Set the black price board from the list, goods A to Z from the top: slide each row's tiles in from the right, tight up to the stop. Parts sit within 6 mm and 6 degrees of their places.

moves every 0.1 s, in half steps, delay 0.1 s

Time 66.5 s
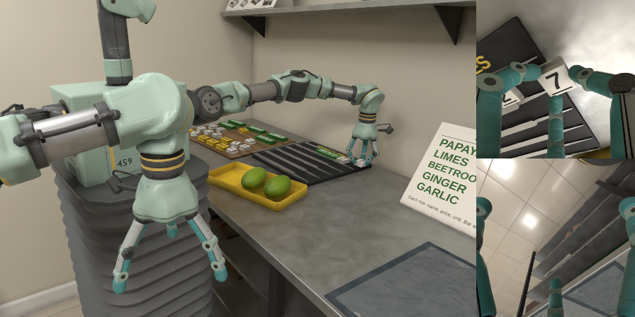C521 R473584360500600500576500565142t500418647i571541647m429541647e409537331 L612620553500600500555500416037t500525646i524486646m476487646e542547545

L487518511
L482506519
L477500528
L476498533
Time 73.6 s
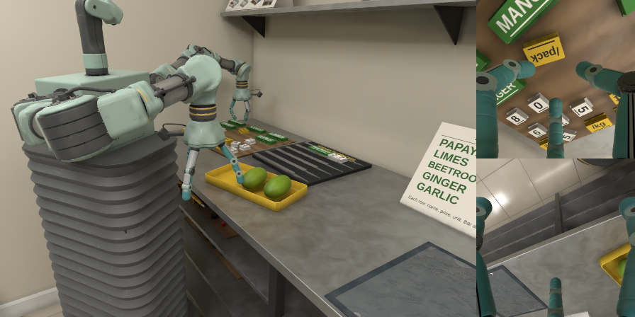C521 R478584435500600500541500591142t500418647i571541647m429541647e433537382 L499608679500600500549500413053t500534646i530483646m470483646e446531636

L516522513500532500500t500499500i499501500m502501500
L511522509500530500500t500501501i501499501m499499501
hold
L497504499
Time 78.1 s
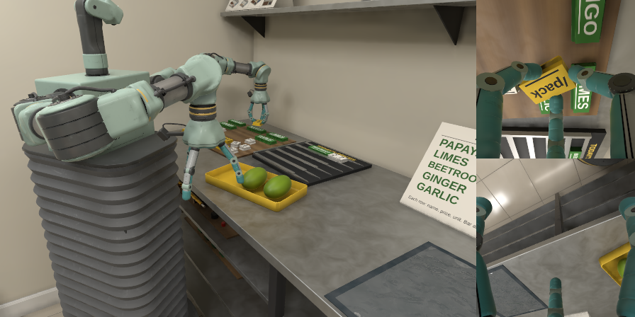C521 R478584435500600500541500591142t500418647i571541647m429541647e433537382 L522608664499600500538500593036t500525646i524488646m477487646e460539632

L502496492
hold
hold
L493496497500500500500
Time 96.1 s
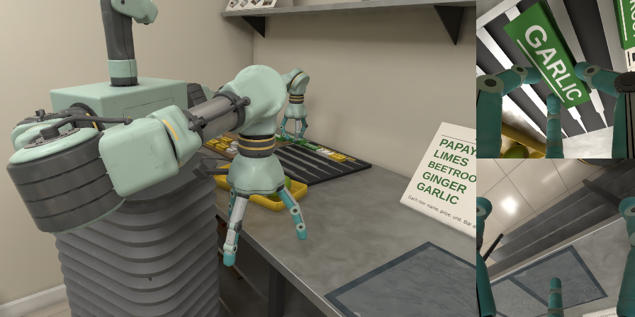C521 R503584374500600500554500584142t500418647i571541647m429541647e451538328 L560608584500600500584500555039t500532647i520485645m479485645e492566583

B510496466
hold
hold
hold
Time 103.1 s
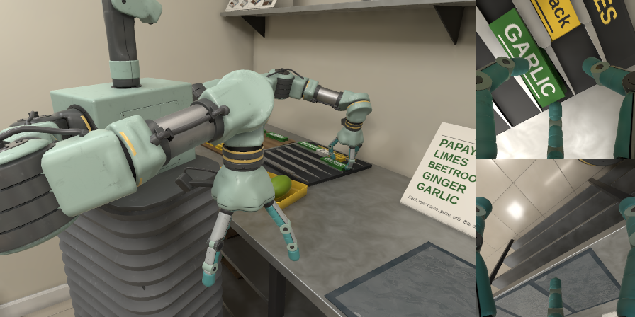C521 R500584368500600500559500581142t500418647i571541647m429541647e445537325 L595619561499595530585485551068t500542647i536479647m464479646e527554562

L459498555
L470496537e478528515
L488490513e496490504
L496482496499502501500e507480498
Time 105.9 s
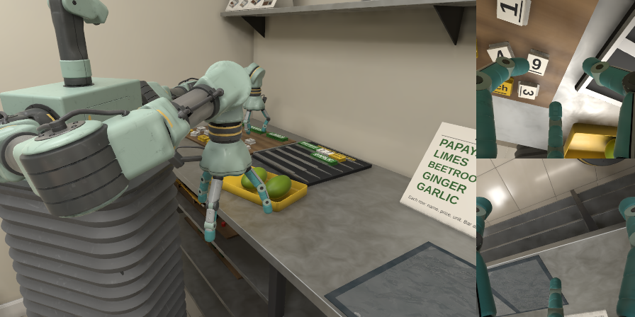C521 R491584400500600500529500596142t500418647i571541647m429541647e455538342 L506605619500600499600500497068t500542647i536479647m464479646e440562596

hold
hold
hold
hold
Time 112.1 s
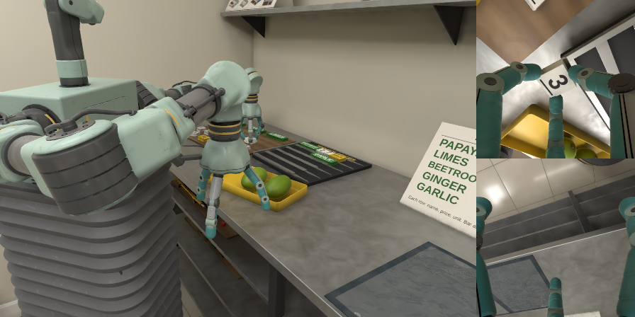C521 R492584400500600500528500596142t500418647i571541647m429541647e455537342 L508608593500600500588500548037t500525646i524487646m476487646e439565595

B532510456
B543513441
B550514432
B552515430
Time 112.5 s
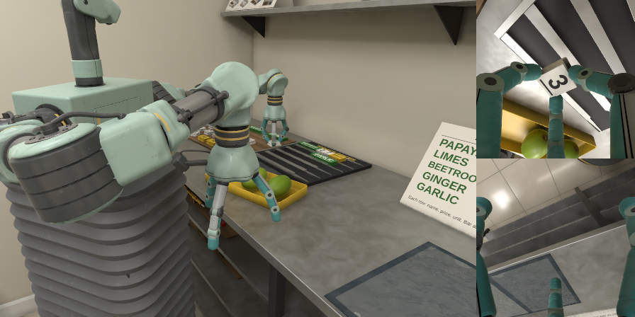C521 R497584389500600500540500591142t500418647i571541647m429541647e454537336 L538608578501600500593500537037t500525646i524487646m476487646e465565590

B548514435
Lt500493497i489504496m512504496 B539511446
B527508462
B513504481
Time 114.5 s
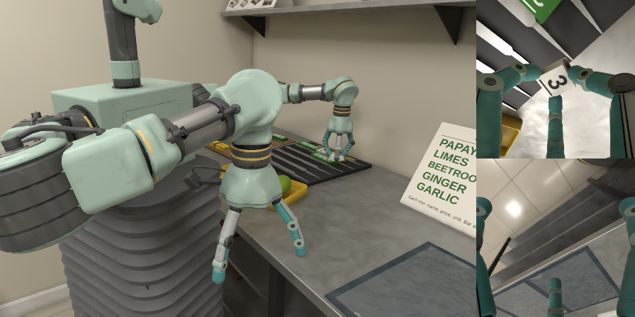C521 R503584370500600500557500582142t500418647i571541647m429541647e449537325 L589610545499600500596501529037t500524646i524486646m477486646e520559567

L567510485500452497500e560430441
L531508492500466497500
L511502497
hold
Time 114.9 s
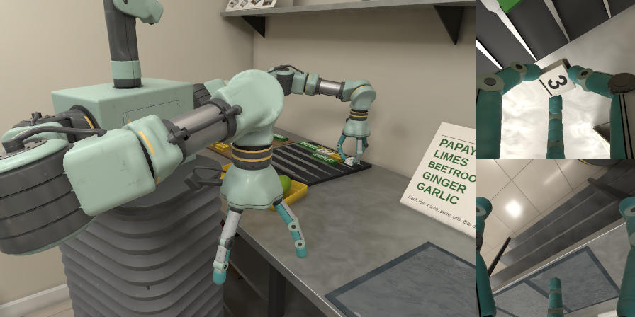C521 R503584369500600500557500582142t500418647i571541647m429541647e449537325 L600613543499600500585500552037t500524646i524486646m477486646e532544557

hold
hold
L494516503499500499500
L496534507i488504496
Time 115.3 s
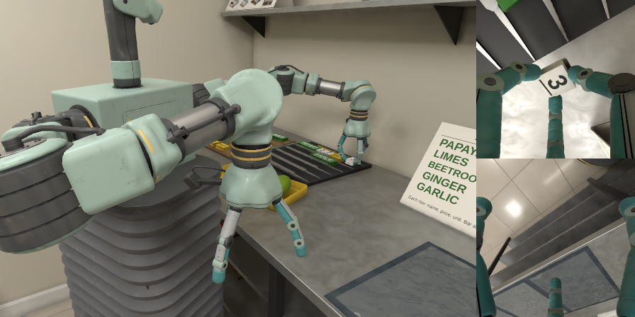C521 R503584369500600500557500582142t500418647i571541647m429541647e449537325 L600613543500600500585500552037t500524646i524486646m477486646e532544557

L493546513
L493540513
L491528511
L490516510
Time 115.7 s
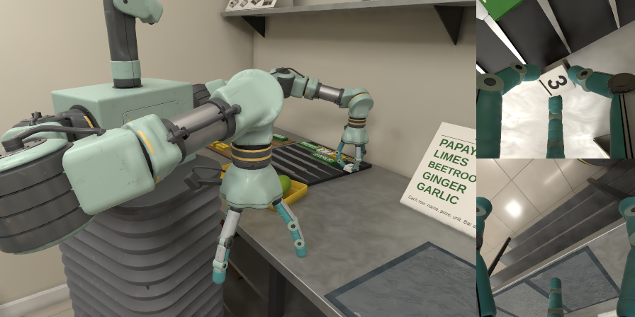C521 R503584369500600500557500582142t500418647i571541647m429541647e449537325 L600621545500600500585500552037t500524646i524486646m476486646e532546558

L486506517
L479500527
L476498532
L477496531
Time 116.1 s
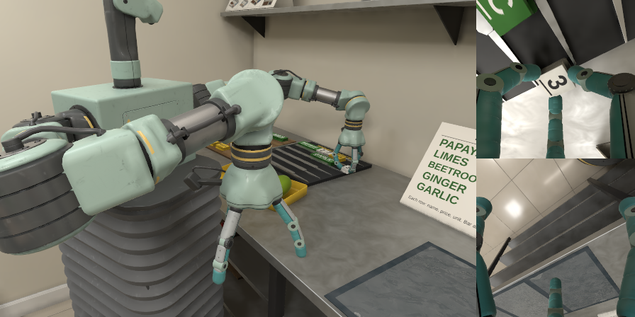C521 R503584369500600500557500582142t500418647i571541647m429541647e449537325 L597623549500600499585500552037t500524646i524486646m476486646e529549561

L483496520
hold
hold
hold
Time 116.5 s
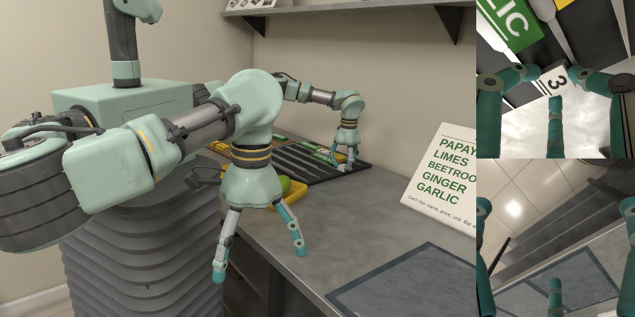C521 R503584370500600500557500582142t500418647i571541647m429541647e449537325 L596623552500600499585500552037t500524646i524486646m476486646e527551562

hold
hold
L494494500
hold
L494494500
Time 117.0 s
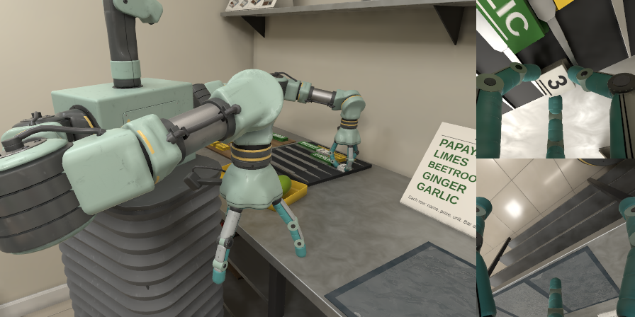C521 R503584369500600500557500582142t500418647i571541647m429541647e449537325 L596623552500600500585500552037t500524646i524486646m476486646e527551562

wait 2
L496494499503500500500t500497499i494502498m506502498
Lt500499500i499500500m501500500
L496492499506498500500t500502500i501499500m499499500
L497492497507498499500t500503500i502499500m498499500
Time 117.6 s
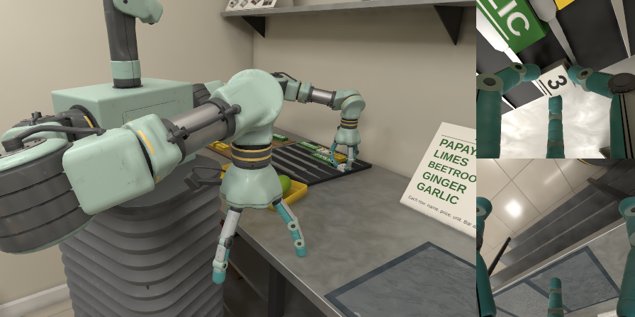C521 R503584369500600500557500582142t500418647i571541647m429541647e449537325 L596622552500600501585500552039t500525646i524485647m475486647e527551562

L497486491520500500500t500504500i503498500m497498500
L499482487531500500500t500507500i505497500m495497500
L500480483542500500500t500507501i504498500
L500484483542500500500
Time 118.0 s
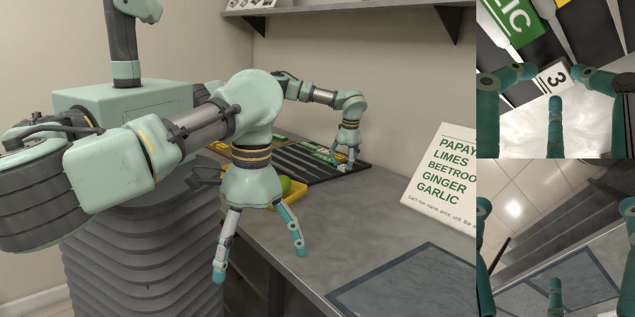C521 R503584370500600500557500582142t500418647i571541647m429541647e449537325 L596621551500599510585495552046t500529646i527483647m472484647e528549561

L507488490533500502500i501500500
L516494502t500501500
L517498517506500500500t500501500
L510500527
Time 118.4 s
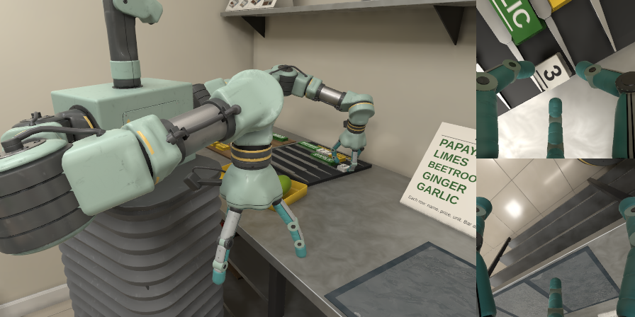C521 R503584369500600500557500582142t500418647i571541647m429541647e449537325 L598619550499595531585484551054t500534647i530482647m470482647e535543554

L491498540
L476498549
L466496554500500500500
L461496555
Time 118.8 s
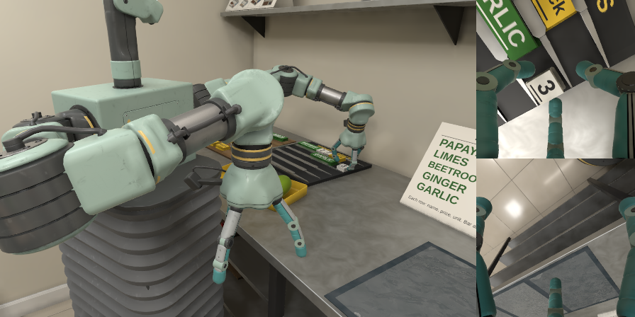C521 R503584370500600500557500582142t500418647i571541647m429541647e449537325 L597620557499595531585484550054t500535647i530482647m470482647e531546558

L461496555
L461496552
L469498542
L477496528
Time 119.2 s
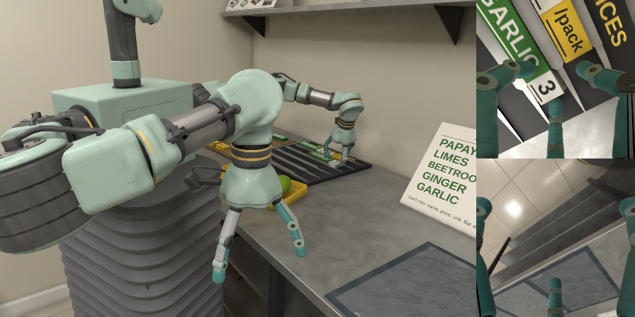C521 R503584369500600500557500582142t500418647i571541647m429541647e449537325 L592620566499595531585484550054t500535647i530482647m469482647e523556565

L487490510
L496482496500500500500
L499470496486500500500
L493456510469500500500
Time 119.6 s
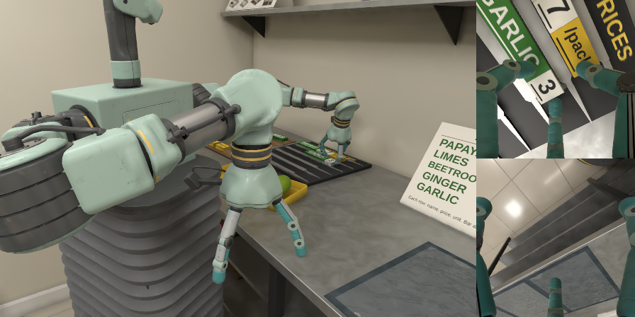C521 R503584369500600500557500582142t500418647i571541647m429541647e449537325 L590619568499595530585485550054t500535647i530482647m469482647e522557566

L478444547455500500500
L466440576453500498500
L460452585465500498500
L464470569480500500500e487496510
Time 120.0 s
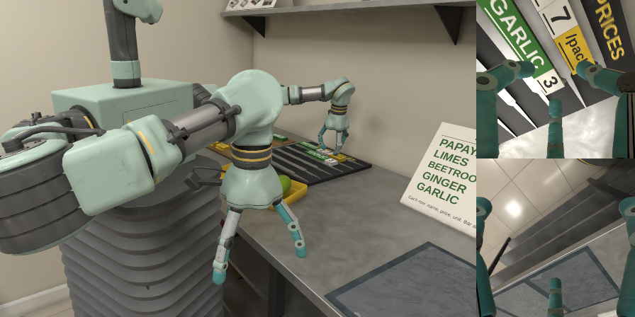C521 R503584370500600500557500582142t500418647i571541647m429541647e449537325 L588610576500600505585497553054t500535647i530482647m469482647e517563569

L476486541e494490506
L489492517e499488501
hold
hold
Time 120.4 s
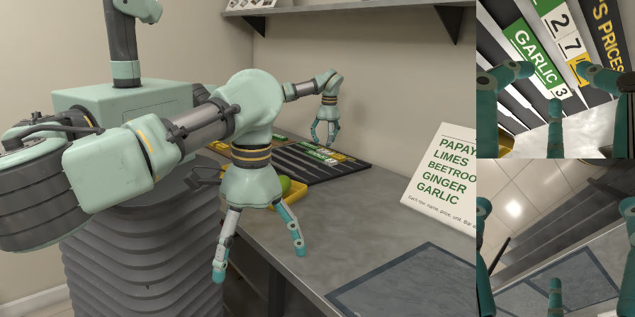C521 R503584369500600500557500582142t500418647i571541647m429541647e449537325 L584608583500600500585500553054t500535647i530482647m469482647e516562570

hold
B500500501
B497501507
B492501519
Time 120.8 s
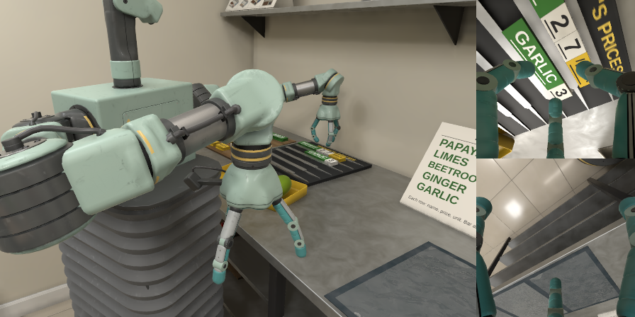C521 R503584370500600500557500582142t500418647i571541647m429541647e450537325 L584608583500600500585500553054t500535647i530482647m469482647e515561571

B485502533
B479502547
B474504559
B469504569
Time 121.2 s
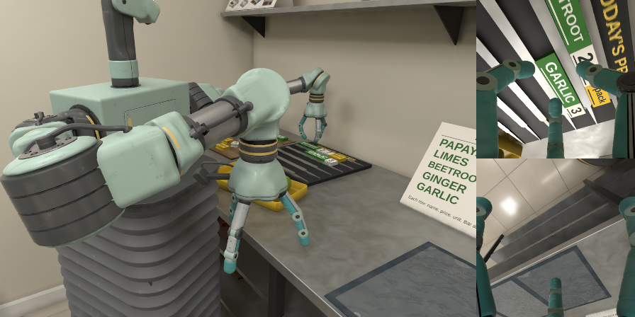C521 R506584381500600500548500588142t500418647i571541647m429541647e459537334 L566608602500600500579500561054t500535647i530482647m469482647e495562585

B466504576
B464503580
B464503583
B464503582
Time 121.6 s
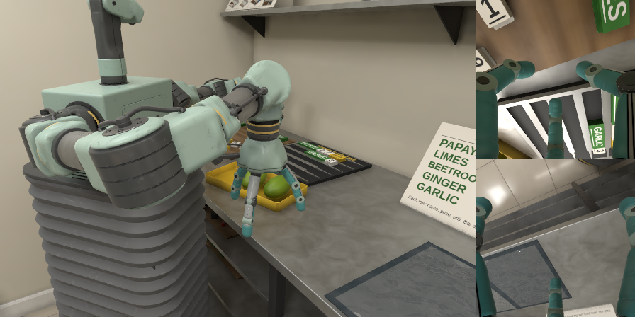C521 R509584408500600500529500596142t500418647i571541647m429541647e473537351 L522608636500600500565500576054t500535647i530482647m469482647e455562605

B466503578
B469503571
B473503562
B477503551
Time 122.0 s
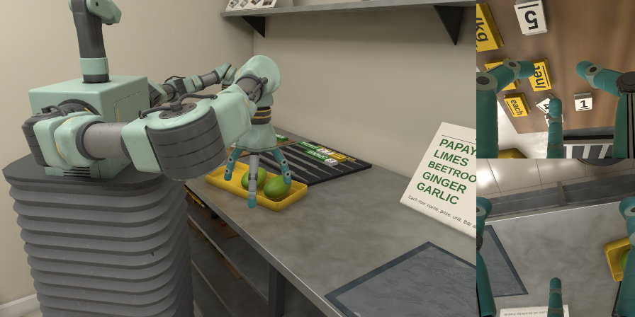C521 R506584434500600500508500600142t500418647i571541647m429541647e483537370 L471608660500600500548500588054t500535647i530482647m469482647e415562615

B483503537
B490502523
hold
hold
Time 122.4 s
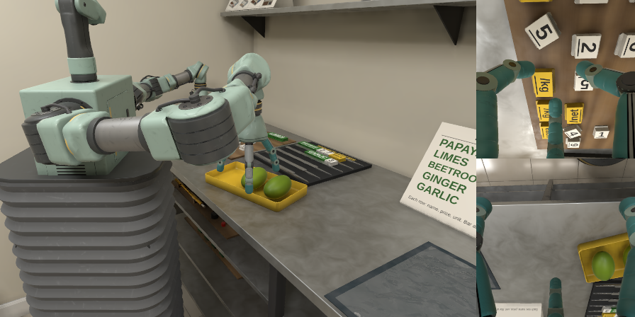C521 R503584446500600500499500600142t500418647i571541647m429541647e486537378 L447608667500600500539500592054t500535647i530482647m469482647e399561617

hold
hold
hold
hold
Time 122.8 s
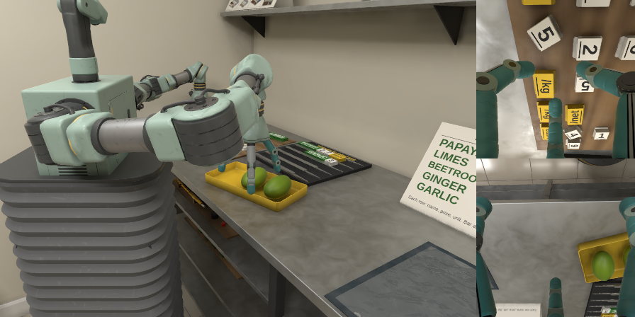C521 R504585445500600500499500600142t500418647i571541647m429541647e486537378 L448608667500600500539500592054t500535647i530482647m469482647e399562617

hold
hold
hold
hold
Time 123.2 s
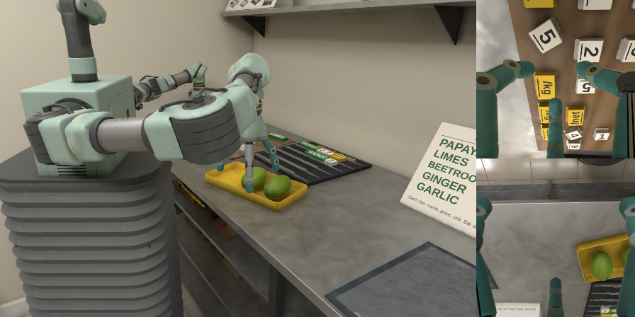C521 R504584445500600500499500600142t500418647i571541647m429541647e485537378 L447608667500600500539500592054t500535647i530482647m469482647e399561617

hold
hold
L477502510t500499500i499501500m501501500
L459508521
L450518527e486500498
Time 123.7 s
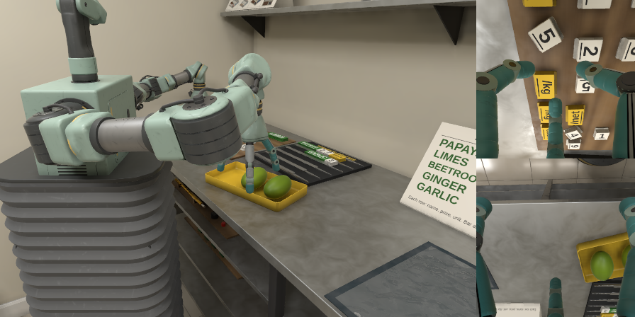C521 R504584445500600500499500600142t500418647i571541647m429541647e485537378 L446608668500600500539500592053t500534647i530483647m470482647e399562617

L459520521500502498500e488502498
L473516511
hold
hold
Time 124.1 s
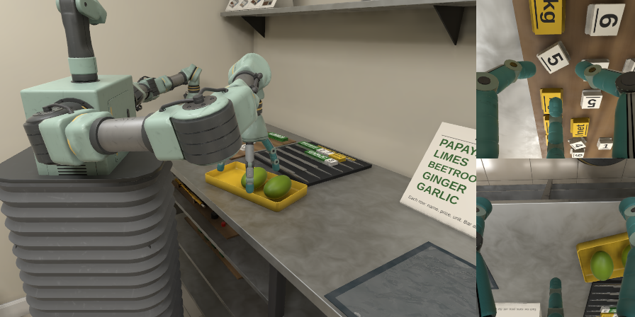C521 R504584445500600500499500600142t500418647i571541647m429541647e485537378 L440612672500600500540500592052t500534647i529483647m470483647e396563617

hold
L495518497502498502500
L491540497
L489556498
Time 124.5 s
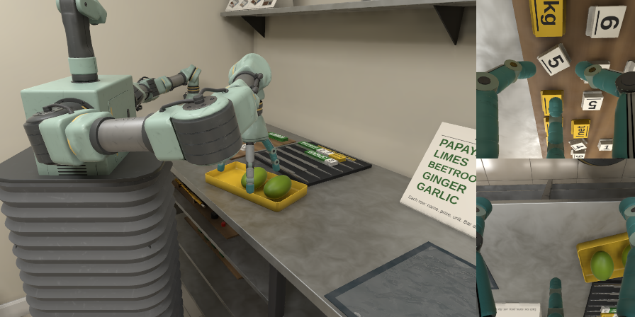C521 R504584445500600500499500600142t500418647i571541647m429541647e486537378 L440614672500600500540500592052t500534647i529483647m470483647e396564616

L489554498500498500500e498516498
L493542497e500506500
L495528497e502504500
hold
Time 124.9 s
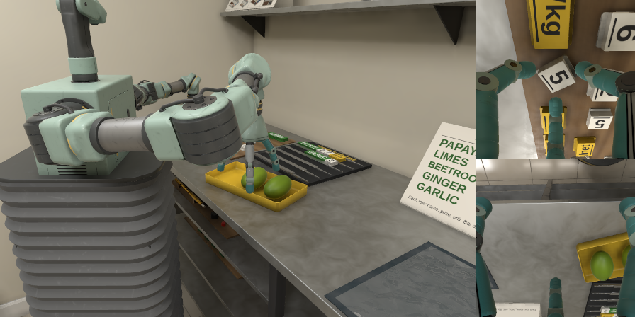C521 R504584445500600500499500600142t500418647i571541647m429541647e486537378 L438624672499600500539500592052t500534647i529483647m470483647e395566616

hold
hold
Lt500496500i496502500m504502500
Lt500492500i493504500m507504500
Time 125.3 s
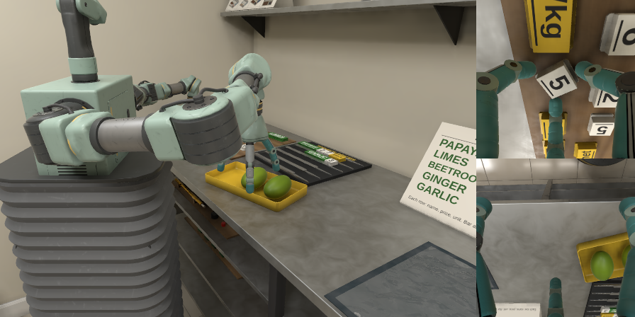C521 R504584445500600500499500600142t500418647i571541647m429541647e485537378 L439625672500600500538500592050t500533647i528484647m471483647e395567616

Lt500496499i495503499m505503499
Lt500498500i498501500m502501500
Lm501500500
Lt500496499i495503498m506503498
Lt500492497i490505496m510505496
Lt500491497i488507495m512507495
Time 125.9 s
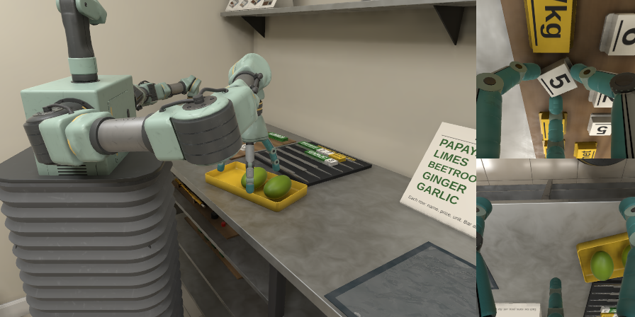C521 R504584445500600500499500600142t500418647i571541647m429541647e485537378 L439625672500600500538500592038t500526646i524487646m476487646e395567616

L497494496i489506496m511506496
L497482496
L499464496
L514442487500498500500
L534428476
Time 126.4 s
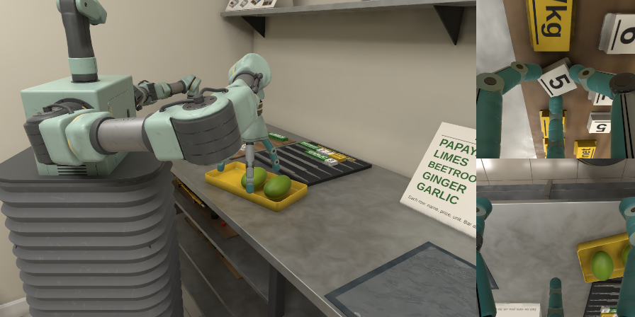C521 R504584445500600500499500600142t500418647i571541647m429541647e486537378 L439622672500600500538500592037t500526646i524487646m476487646e395565616

L568428458500496498500
L592438446500496498500
L594454446500496498500
L576470455
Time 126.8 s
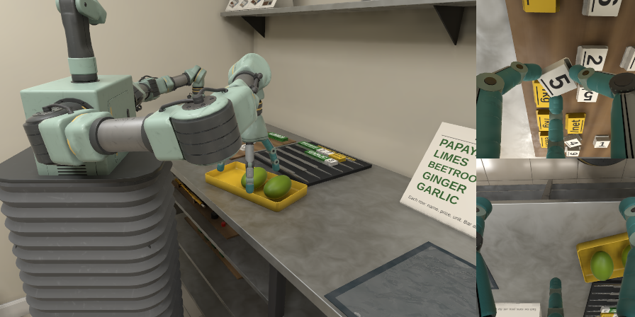C521 R504584445500600500499500600142t500418647i571541647m429541647e485537378 L451610665500600501536499593037t500526646i524487646m476487646e401559617

L542484473500498500500
hold
L501494496
hold
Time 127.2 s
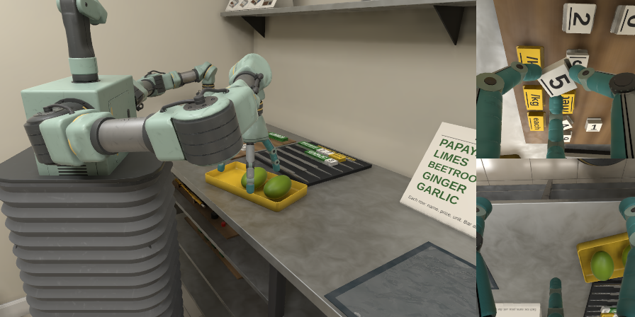C521 R504584445500600500499500600142t500418647i571541647m429541647e486537378 L459608661500600501535499594037t500526646i524487646m476487646e404557617

hold
hold
Li489504496m511505496 B502499494
B506498482
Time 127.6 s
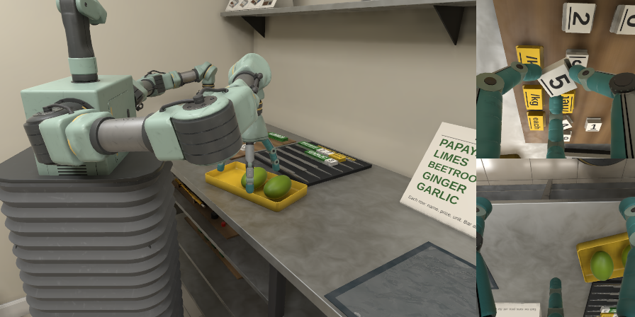C521 R504584445500600500499500600142t500418647i571541647m429541647e485537378 L460608661500600500536500593037t500526646i523487646m476487646e404557617

B510497468
B514496456
B518494444
B522493434
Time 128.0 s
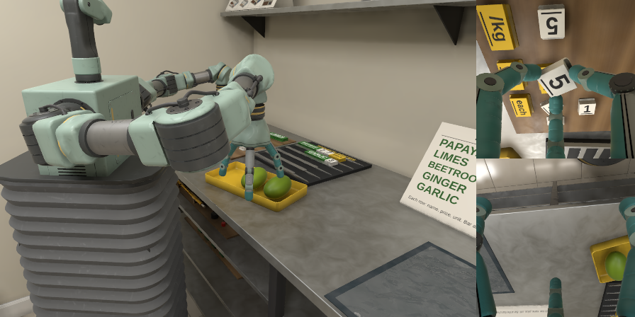C521 R505584434500600500508500600142t500418647i571541647m429541647e482537370 L481608653500600500544500590037t500526646i523487646m476487646e418557615

B524492426
B526491421
B526490417
B527490416
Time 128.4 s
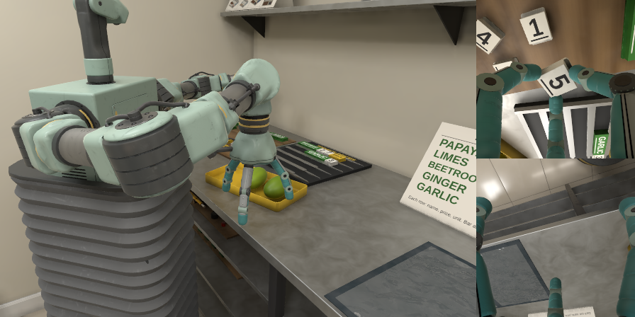C521 R504584405500600500531500595142t500418647i571541647m429541647e465537347 L531608623500600500564500577037t500526646i523487646m476487646e465557600

B526490417
B525491421
B523492427
L493496501 B521493435
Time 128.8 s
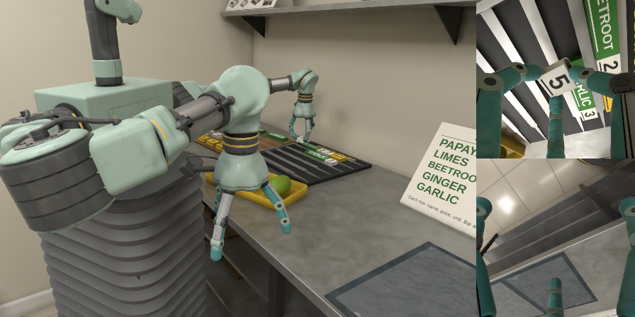C521 R497584378500600500551500586142t500418647i571541647m429541647e446537330 L571608585500600500579500561037t500526646i523487646m476487646e501557577

B518494445
B514496457
Li489505496m512504496 B510497470
B505498484
